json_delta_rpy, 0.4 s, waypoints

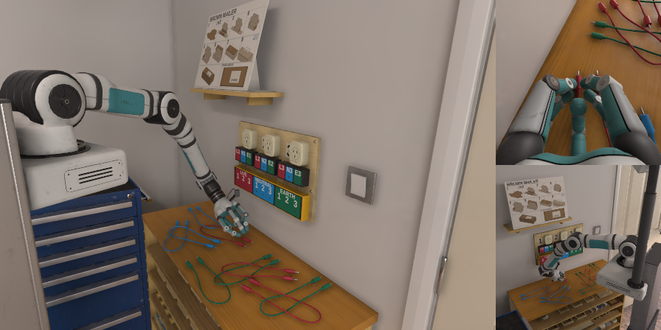R 653 -86 35, -6 -75 -66, -54 58 -61, 21, tips 0 -18 147, 18 -6 147, 10 14 147, 12 -17 94, -15 -5 147. Camera -250 -697 593, 81 53 -26, 55 -84 2

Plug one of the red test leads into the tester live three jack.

{"arm": {"position": {"x": -1.0, "y": -6.4, "z": -22.3}, "rotation": {"roll": -0.5, "pitch": -0.2, "yaw": 0.5}, "index": {"index_x": -0.1, "index_y": 0.0, "index_z": 0.0}, "middle": {"middle_x": -0.1, "middle_y": -0.4, "middle_z": 0.1}, "ring": {"ring_x": 0.0, "ring_y": -0.1, "ring_z": 0.1}, "little": {"little_x": 0.1, "little_y": 0.0, "little_z": 0.0}}}
